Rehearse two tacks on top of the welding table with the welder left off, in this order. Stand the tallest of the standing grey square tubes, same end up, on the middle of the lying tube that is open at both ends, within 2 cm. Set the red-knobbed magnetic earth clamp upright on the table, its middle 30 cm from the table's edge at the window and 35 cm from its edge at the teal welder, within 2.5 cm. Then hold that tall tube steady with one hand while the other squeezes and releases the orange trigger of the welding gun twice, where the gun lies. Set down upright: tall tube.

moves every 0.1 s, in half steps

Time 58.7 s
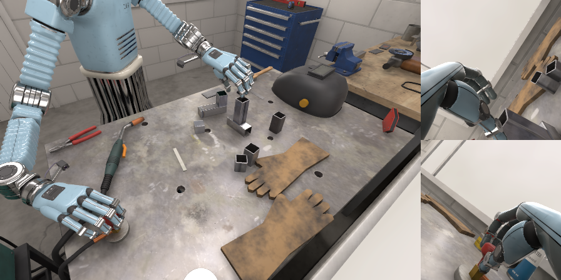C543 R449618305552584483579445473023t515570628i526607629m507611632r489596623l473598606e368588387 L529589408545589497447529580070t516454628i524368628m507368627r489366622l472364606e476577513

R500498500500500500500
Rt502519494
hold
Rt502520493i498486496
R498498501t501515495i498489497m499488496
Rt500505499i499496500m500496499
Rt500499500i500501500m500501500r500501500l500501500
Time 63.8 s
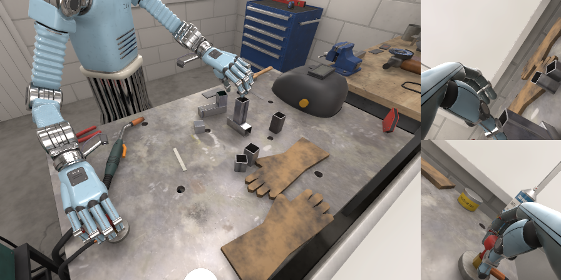C543 R448620304515597481561476424035t516562627i525613627m507614627r489615622l472617606e369594397 L529589408545589497447529580070t516454628i524368628m507368627r489366622l472364606e476577513

Ri500495500m500495500r500495500l500495500
Ri500495500m500495500r500495500l500495500
R500500500i500495500m500495500r500495500l500495500
Ri500495500m500495500r500495500l500495500
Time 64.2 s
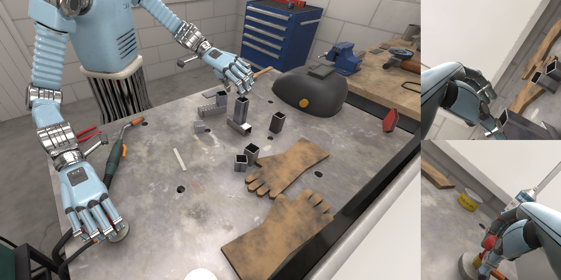C543 R448620304515597481561476424031t516560627i525608628m507607628r489608622l472610606e369594397 L529589408545589497447529580070t516454628i524368628m507368627r489366622l472364606e476577513

Ri500499500m500495500r500495500l500495500
Rm500495500r500495500l500495500
Rm500495500r500495500l500495500
Ri500499500m500500499r500495500
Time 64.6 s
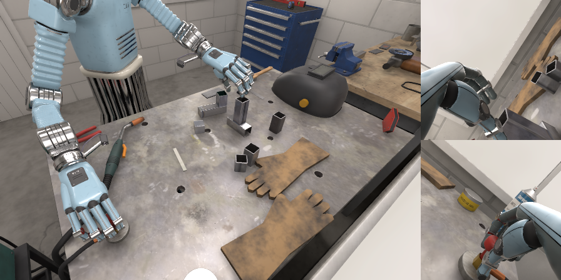C543 R448620304515597481561476424029t516560627i525607628m507603628r489602622l472604606e369594397 L529589408545589497447529580070t516454628i524368628m507368627r489366622l472364606e476577513

Rt501507500i499494499m500498499r500497500
Rt501514499i499490498m499496498
Rt501517496i498488497m499494498
Rt500513496i499490497m500494498
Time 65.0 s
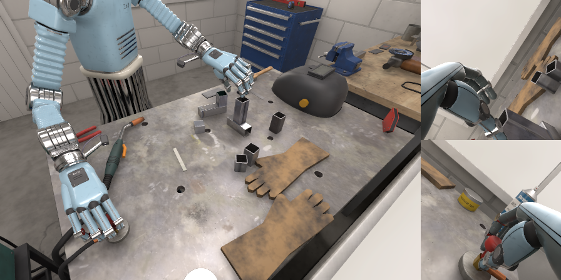C543 R449621304515597481561476424011t517573627i524601627m506601627r489600622l472603606e369594397 L529589408545589497447529580070t516454628i524368628m507368627r489366622l472364606e476577513

hold
Rt501515495i498483496m500486498r500491500l500490500
R498496501t501515495
Rt501516495m499485497r500492500
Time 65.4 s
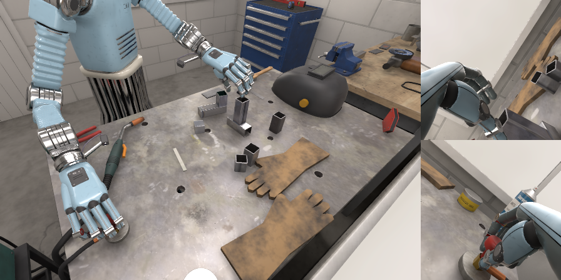C543 R449620304515597481560475424010t517574627i525600628m507601628r489592622l472594606e369594397 L529589408545589497447529580070t516454628i524368628m507368627r489366622l472364606e476577513

R498498501
hold
Rt501514495i497485495m500487496
Rt500510496i498486496m500488496
R498498501500500500500t501513495i497485495m499487495
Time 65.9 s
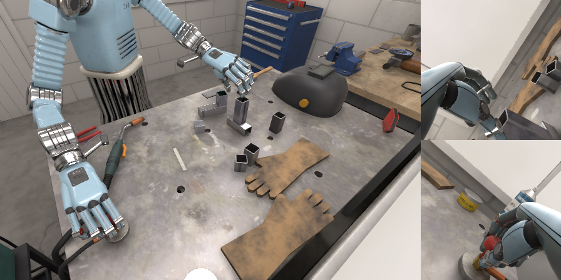C543 R449620304515597480560475424009t517575627i525600628m507600629r489590622l472593606e369594397 L529589408545589497447529580070t516454628i524368628m507368627r489366622l472364606e476577513

R496494505495500496500t501515495i497484495
R491490509491500491500
R488486513485500488500
R486482516480498483500i497483494m500487495
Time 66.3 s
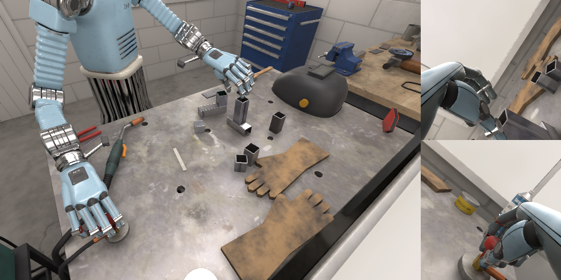C543 R449620304519595475559468426008t517576627i526601629m506600629r489590622l472593606e369595401 L529590408545589497447529580070t516454628i524368628m507368627r489366622l472364606e476577513

R483480520479498481500
R481476523478500480500t501517492i496478492m500482494
R479474524475500477500t501517491i495477492m499481494
R478470527472500476500
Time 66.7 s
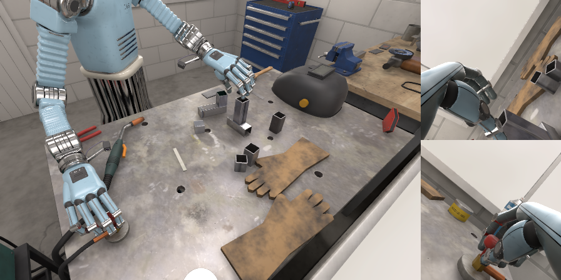C543 R448621305528589464555455430007t517580626i528604631m508603632r489590622l472593606e367596407 L529590407544590498447528580070t516454628i524368628m507368627r489366622l472364606e476577513

R476468528472498476500i494474490
R473466527472498476500
R475464526t502511494i493478491m500478490
R476462523483500484500t502507497i494492497m500477490
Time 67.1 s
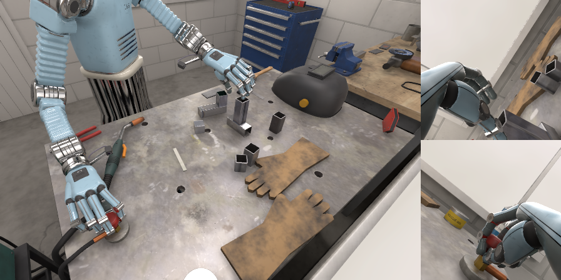C543 R448621306534583457552445435000t515582624i529591627m505607636r489590622l472593606e365596409 L529590407544590498447528580070t516454628i524368628m507368627r489366622l472364606e476577513

Rt502504498i494493497m501478489
Rt503501500i495494498m501478490
R478460518487502488500t503499501i496494498m502478490
R481464512492502493500
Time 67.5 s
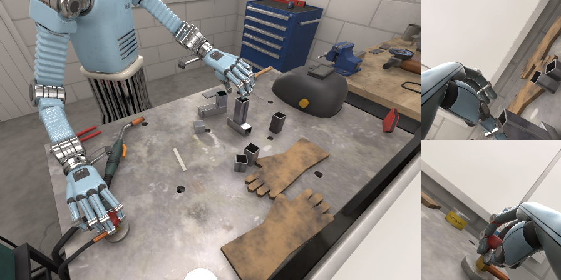C543 R448621306535583457553445436003t515582624i527593628m506610636r489590622l472593606e364596409 L530590407544590498447528580070t516454628i524368628m507368627r489366622l472364606e476577513

R485470505499502498500
R493478499505502502500
R498484492508500507500t501502499m498478490
R497490490508494507500i497495498
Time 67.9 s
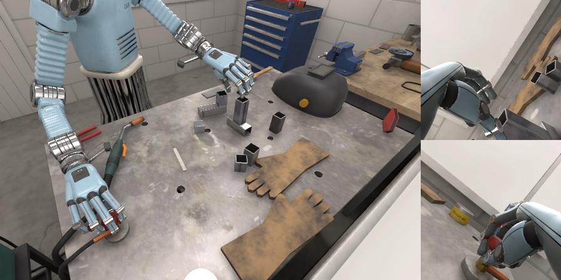C543 R449621306529589465557454431003t516579625i526591628m508605634r489589622l472593606e366595405 L529589408545589497447529580070t516454628i524368628m507368627r489366622l472364606e476576513

R497492490505486504500t501505498i497494497
R495494489502478504500
R495496489501474502500t501507497
R495496491500472500500
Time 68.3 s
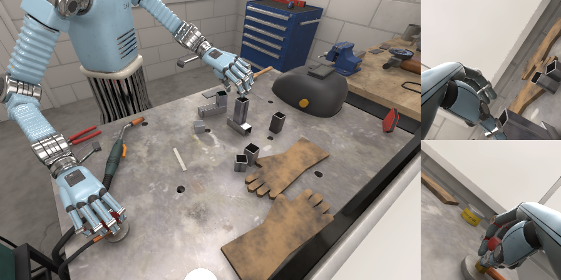C543 R449621305529592472567460438002t517577626i525590628m507602633r489589622l472593606e355582389 L529589408545589497447529580070t516454628i524368628m507368627r489366622l472364606e476576513

R495496491501472502500t500509496
R495498489501474502500
R493498490501474502500t498510495i498493497m500486494 L498500501
R495500489502472504500 L500500500
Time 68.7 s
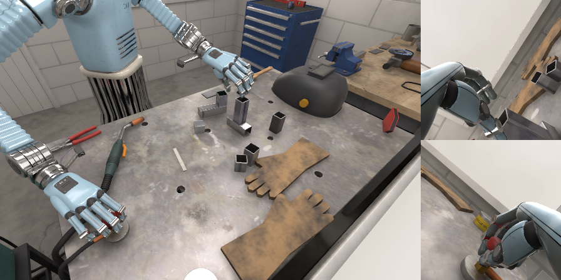C543 R449621305532593482581463454002t519578625i526591628m507601632r489590622l472593606e353553366 L529589409545589497447529580070t516454628i524368628m507368627r489366622l472364606e476577513

R495500489502474504500
R495500489500478504500t498511496i497492497m498484493 L500498500
R495500491499484503500
R495500491t498512495i497491496
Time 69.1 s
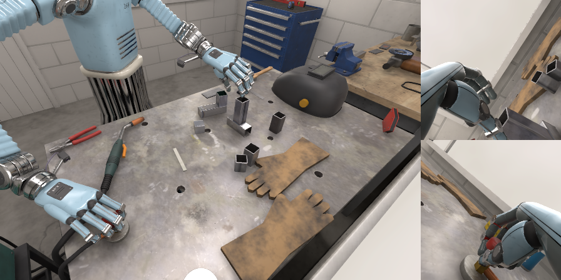C543 R449620305532594489588466468001t519578626i525591628m506599632r489590622l472593606e363540357 L529589409545589497447529580070t516454628i524368628m507368627r489366622l472364606e476577513

R493500490 L498500496
hold
Rt498513494i496490496m500484493
R495500491t500503500i500500501m500499500
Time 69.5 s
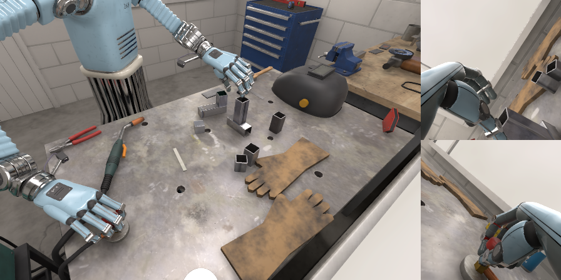C543 R449620305532594489589466468001t520578626i525591628m507600632r489590622l472593606e363540356 L529589409545589497447529580070t516454628i524368628m507368627r489366622l472364606e476577513

Rt499496502i500499500 L497498499
Rt498488504
Rt496480504m500498499
R496502493500500500500t496479504
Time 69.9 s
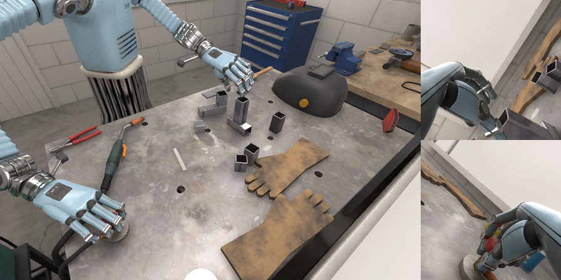C543 R449620305532594489589466469016t518564630i527592629m506600632r489590622l472593606e363540356 L529589409545589497447529580070t516454628i524368628m507368627r489366622l472364606e476577513

R495502494t496478501
Rt498482499
Rt499489499
L500500500
Rt500498499
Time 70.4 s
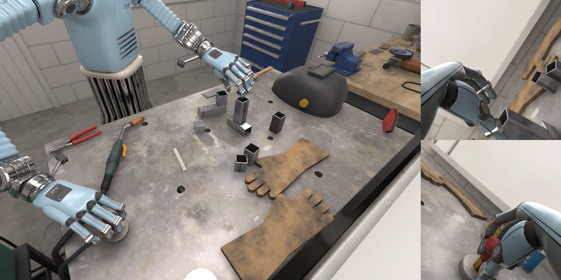C543 R449620305533594489589466469037t515543629i527592629m506600632r489590622l472593606e363540356 L529589409545589497447529580070t516454628i524368628m507368627r489366622l472364606e476577513

Rt500499499
Ri499497499
hold
R497500495499500498500
R504502491496500493500
R511504490495500489500i499499499
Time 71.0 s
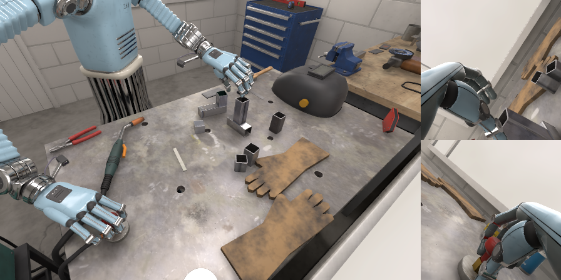C543 R450621304536592487587462470036t515543629i527592629m506599632r489590622l472593606e364542356 L529589409545589497447529580070t516454628i524368628m507368627r489366622l472364606e476577513

R508502494498502492500
hold
R500500500499500498500i500499500 L498500501
R503500501t500501501 L501500502
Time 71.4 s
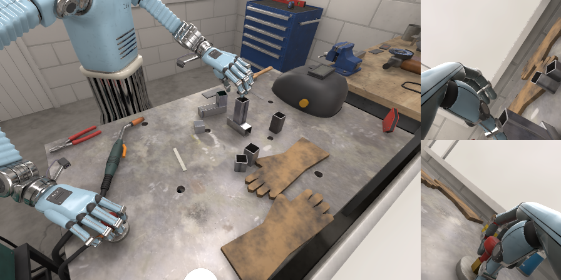C543 R451621303538591487586459470036t515543628i526591628m506599632r489590622l472593606e364544357 L528589408545589497447529580070t516454628i524368628m507368627r489366622l472364606e476577513

hold
Rt499493500i499504497m500496496
Rt499490499i500506498
Rt498485498i500506498m500496497
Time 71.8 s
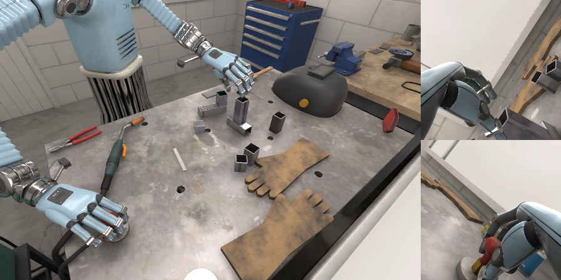C543 R451621303538591487586460470044t514535628i526596626m506596628r489590622l472593606e364544357 L529589409545589497447529580070t516454628i524368628m507368627r489366622l472364606e476577513

Rt499489498i498499498m500497496
Rt500499499i498496498m500497496
Rt501506501
hold
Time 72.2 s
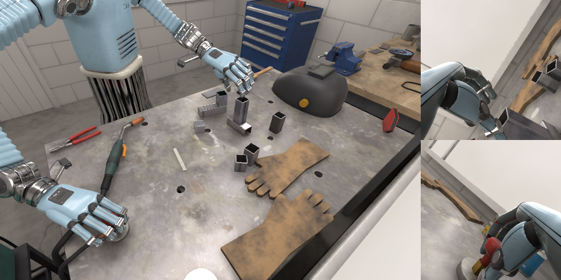C543 R452621303539591487586459470044t514532628i524593624m506592624r489590622l472593606e364545357 L529589409545589497447529580070t516454628i524368628m507368627r489366622l472364606e476577513

R497500499t500503500i500499500
Rt500501500
hold
Rt500499500i499499500
Ri499498500
hold
R496498502i499497500
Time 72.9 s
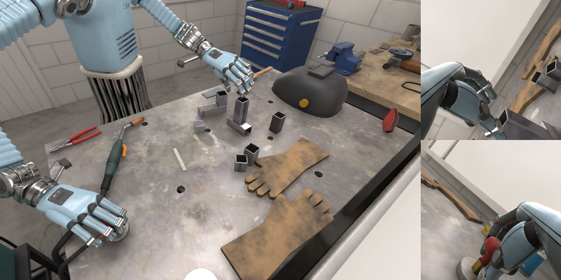C543 R451621303539591487586459470043t514533628i524592625m506592624r489590622l472593606e364545357 L529589408545589497447529580070t516454628i524368628m507368627r489366622l472364606e476577513

R492494506
R485490510499500498500i500497500
R477486512497500495500i501496498
R466480513496500493500m499498499
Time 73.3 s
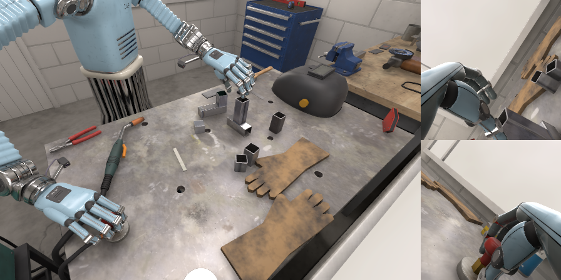C543 R450620304540591486585458470047t514533628i525596628m506596626r489590622l472593606e362544358 L530590408544590498447529580070t516454628i524368628m507368627r489366622l472364606e476577513

R463478515497500490500m499495498e476490510
R459476516496498484500i498491496m499491495e479498511
R456478516494500479500i497489496m500489495e479516515
R455480514492500475500t500502500i496489496m501488495
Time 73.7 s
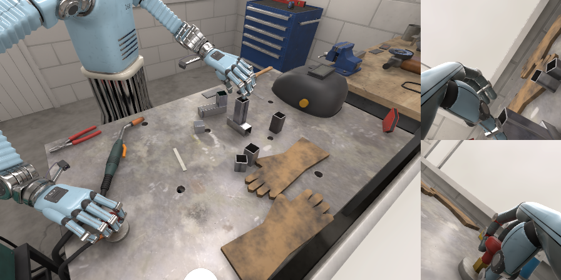C543 R449621304548586484581449472050t514533628i527600629m505599629r489590622l472593606e361547360 L530590408544590498447528580070t516454628i524368628m507368627r489366622l472364606e476577513

R452482516491500473500t501508501m501488495
R450484517489502474500m501488495
R488490508499500498500t501507502m500487495 L488492508
R490490507501500502500 L488490506
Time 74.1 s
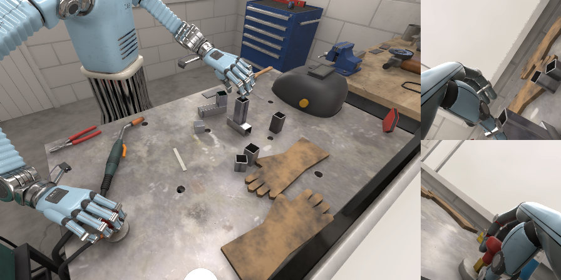C543 R450620305549586483581448472040t515541630i525598629m507597631r489590622l472593606e362550360 L529590408544590497447529580070t516454628i524368628m507368627r489366622l472364606e476577513

hold
R476492506m500489495
R478490505 L496496506
R479490506 L492496506
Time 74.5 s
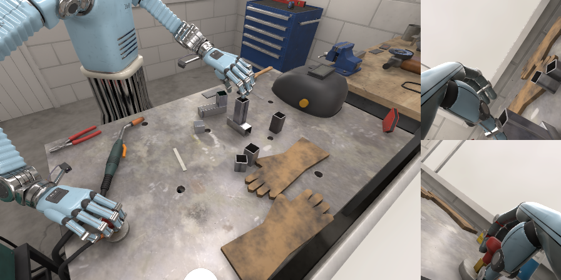C543 R450621305551584483580446472041t515541630i525598629m508597631r489590622l472593606e362551360 L529590408544590497447529580070t516454628i524368628m507368627r489366622l472364606e476576513

R480492506m499489495 L492496506
R482492505 L495494507
R485492505m499489495
R485494505t500502500
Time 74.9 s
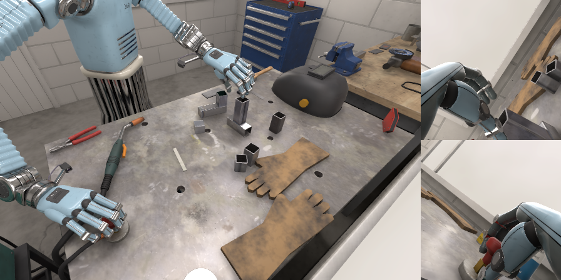C543 R450621304551584482580446472040t515540630i525597628m508596631r489590622l472593606e362551360 L529589408544590497447529580070t516454628i524368628m507368627r489366622l472364606e476577513

R487494505i498490496m499489495
R487496505i497490496m498489495
R488496504i497490496
R490496503
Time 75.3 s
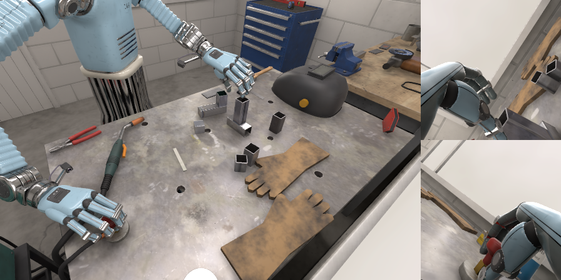C543 R450620305551584482580446473040t514539630i523596628m508594631r489590622l472593606e362552360 L529589408545589497447529580070t516454628i524368628m507368627r489366622l472364606e476577513

R490496503i498490496m498489495
R489498501 L496498502
R487496497497502490500i498490496
R484496495495502487500
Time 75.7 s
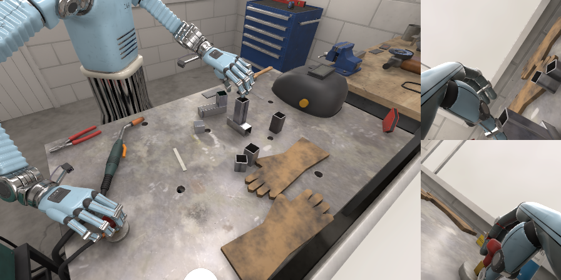C543 R451620305552583482579445473040t514537629i523594628m508593631r489590622l472593606e363552360 L529589409545589497447529580070t516454628i524368628m507368627r489366622l472364606e476577513

R479494495495502482500t501506501m498490495
R473492496494502476500t501506501i499490496
R471490497493502472500m498490494
R470488498491502469500m497489493
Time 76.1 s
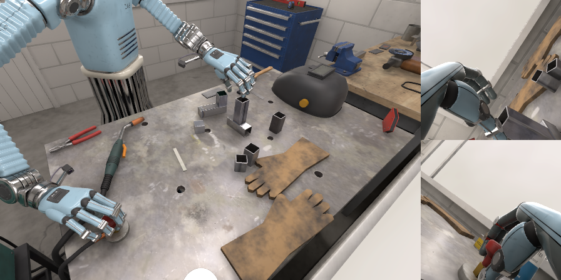C543 R451620305555581481577441474041t514536629i523594630m509593633r489590622l472593606e363554361 L530590409544590497447529580070t516454628i524368628m507368627r489366622l472364606e476577513

R470488499489502470500m497489493
R470488499m497488493
R471488497
R492496502499500498500 L492494502
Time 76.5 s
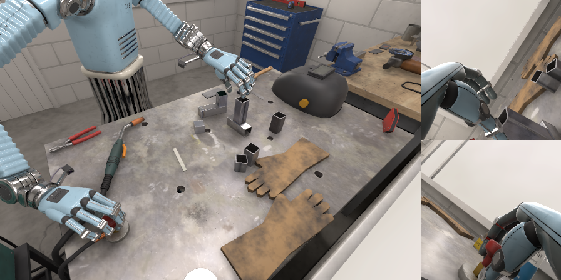C543 R451620305554582481577443473041t514537629i524594630m510593633r489590623l472593606e362555362 L530590409544590497447529580070t516454628i524368628m507368627r489366622l472364606e476577513

R492496502
Ri498491495m497489495
Ri498491496m497489495 L497498504
R485494501
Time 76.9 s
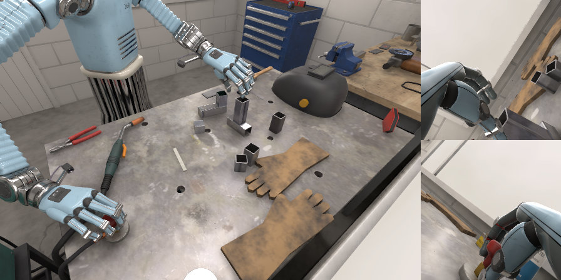C543 R451620305553583481579444474040t513536629i523592628m509591632r489590622l472593606e362553361 L529589408544590497447529580070t516454628i524368628m507368627r489366622l472364606e476577513

R487496497499502494500
R495500494503502505500 L497498504
R502502490505502515500
R500504487506502512500i499492496m497490495 L498498501
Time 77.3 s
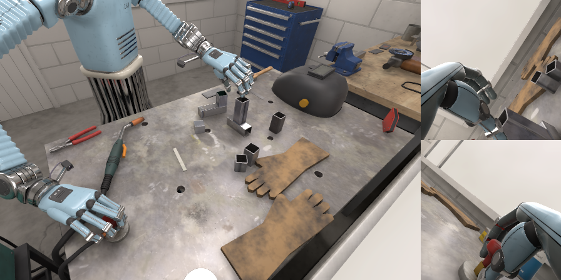C543 R452620304545588484583453471036t515536629i522588626m508589631r489590622l472593606e363549359 L529589409545589497447529580070t516454628i524368628m507368627r489366622l472364606e476577513

R496502488503502505500 L498498501
R495502491i499496498
R495502491
R495502491500500500500
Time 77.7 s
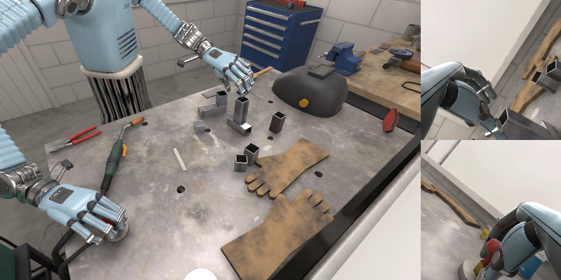C543 R452621304543589485584454470036t515535629i522588625m507588630r489590622l472593606e364548358 L529589409545589497447529580070t516454628i524368628m507368627r489366622l472364606e476577513

R496502493 L500500500
hold
hold
R490498494496500493500
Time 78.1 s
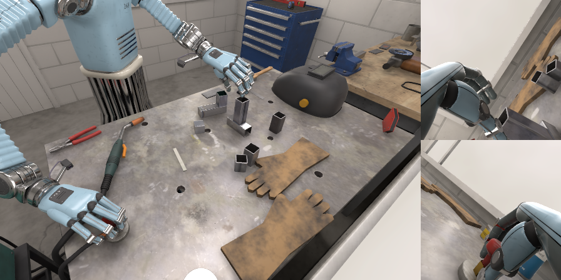C543 R452621304544589485584454470036t515535629i522588625m507587630r489590622l472593606e364548358 L529589409545589497447529580070t516454628i524368628m507368627r489366622l472364606e476577513

R486496494495500485500
R481494494492500479500 L497498499
R479492497491500478500
R477490498490500476500
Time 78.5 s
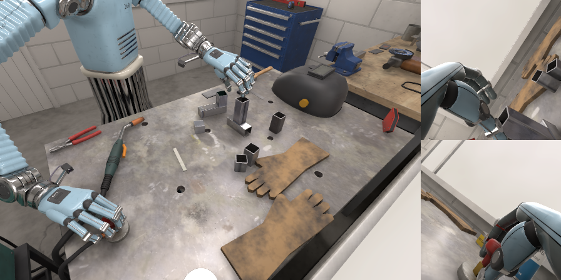C543 R451620304552583482579445473039t515535629i522591629m508589631r489590622l472593606e363553360 L529589409544590497447529580070t516454628i524368628m507368627r489366622l472364606e476577514

R474490498491502473500i499493495m498491494
R470488498491502469500m498490494
R470490498488500468500
R494498501500500500500m498489493 L494496501
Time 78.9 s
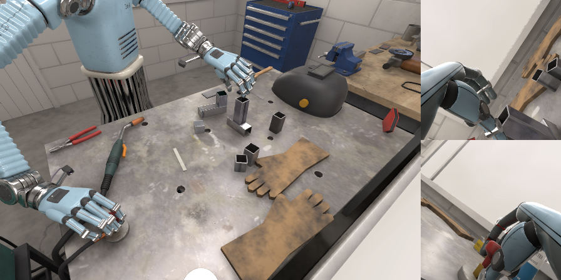C543 R451620305555581481577442474041t513535629i522595630m504589632r489590622l472593606e363555362 L530590410544590497447529580070t516454628i524368628m507368627r489366622l472364606e476577514

R494500496 L492496497
Ri500490495
Rm497489495
R485496501 L497496504
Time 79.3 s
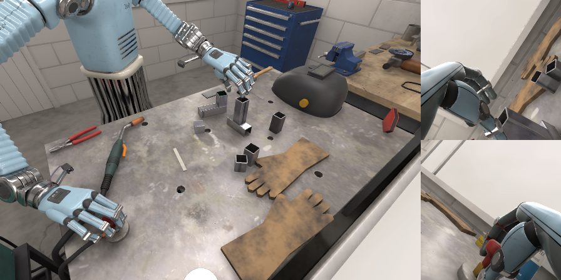C543 R451620304552583482579445473040t514534629i523593628m507589631r489590622l472593606e363553361 L529589409544590497447529580070t516454628i524368628m507368627r489366622l472364606e476577513

Rt500505500i499496498m500498499
R487498500t499489497i500499500m502500500
Rt499485497
Rt499486497i500497499 L497498504
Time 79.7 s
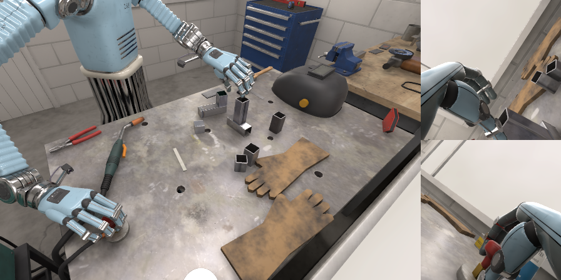C543 R451619304554582482578443473046t514530629i523594629m508591633r489590622l472593606e363554361 L529589409545589497447529580070t516454628i524368628m507368627r489366622l472364606e476577513

Rt499490497
Rt499493498
Rt499491497
Rt499490497
Rt499491497
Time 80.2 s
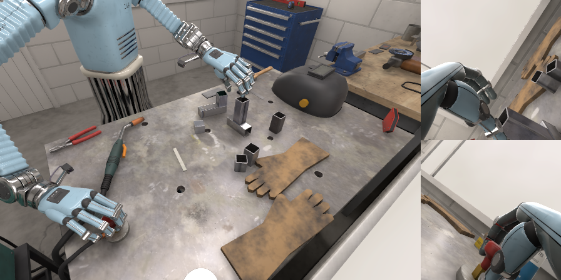C543 R451619304554582482578443473048t514527628i524594629m508590633r489590622l472593606e363553361 L529589409545589497447529580070t516454628i524368628m507368627r489366622l472364606e476577513

Rt499490497
hold
hold
R492504497503502510500
R499506494506502524500
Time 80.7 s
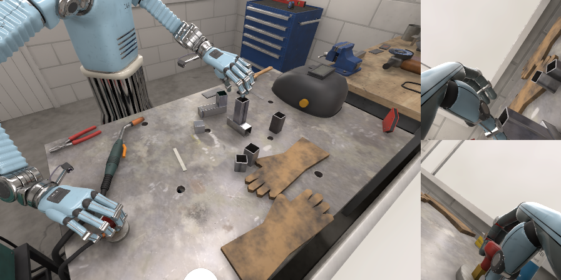C543 R451619304550585483580447472052t513524627i524594629m508590633r489590622l472593606e362551360 L529589409545589497447529580070t516454628i524368628m507368627r489366622l472364606e476577513

R504506491508500529500t500495498
R509506491509500527500
R507504496506500517500t500499499
R505500502502498508500t500497499
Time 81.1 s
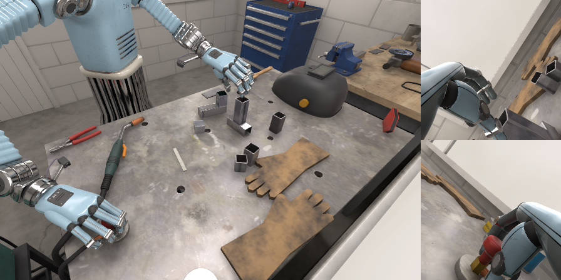C543 R451621302533594488588465468056t513518625i523592628m508589632r489590622l472593606e365542356 L529589409545589497447529580070t516454628i524368628m507368627r489366622l472364606e476577513

R494498505
R480498510499500498500i499500500
R470496511497500495500t500501501
R464496514498500492500m499497499
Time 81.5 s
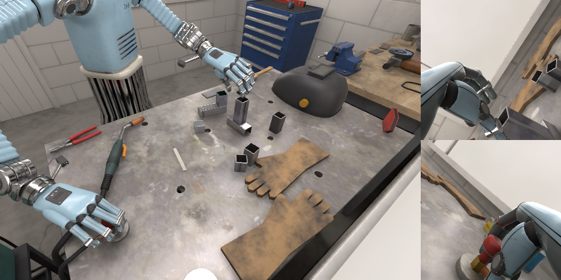C543 R450621303534593488588464469060t513518625i524597630m509593633r489590622l472593606e364541357 L529589409545589497447529580070t516454628i524368628m507368627r489366622l472364606e476577514

R464496514497500486500t501500500i499494498m499494498
R469496514494500479500t500497499i499493497m499494498 L495496503
R466492513492500475500t500496499m499494498 L493494504
R464492514491500473500t500498499 L490494503
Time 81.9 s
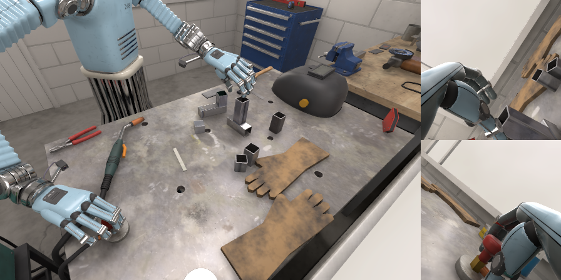C543 R449620303544588484584453471063t513519625i524603632m509594634r489590622l472593606e361547359 L530590409544590498447529580070t516454628i524368628m507368627r489366622l472364606e476577514

R463496512491500469500 L489496501
R463496512490500467500 L488494499
R462498513492500471500t500497499 L489494501
R462498513 L487494502
